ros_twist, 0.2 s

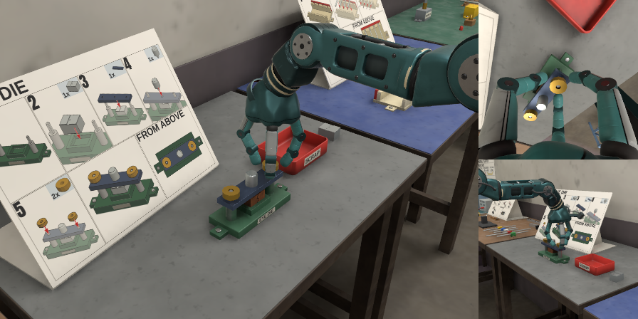R 468 72 77, 0 0 -100, -93 -36 -1, 42, tips 0 -29 152, 25 15 152, -25 14 152. Base. Camera -129 558 549, 70 -49 -52, -57 -82 0

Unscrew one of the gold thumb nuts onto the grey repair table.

twist: {linear: {x: -0.001, y: -0.002, z: 0.000}, angular: {x: -0.02, y: 0.01, z: 0.02}}
gripper: {position: 0.028}
thumb: {thumb_x: 0.000, thumb_y: 0.043, thumb_z: 0.000}
index: {index_x: -0.042, index_y: -0.021, index_z: 0.000}
middle: {middle_x: 0.040, middle_y: -0.018, middle_z: 0.002}
cmd_vel: {linear: {x: 0.000, y: 0.000}, angular: {z: 0.00}}
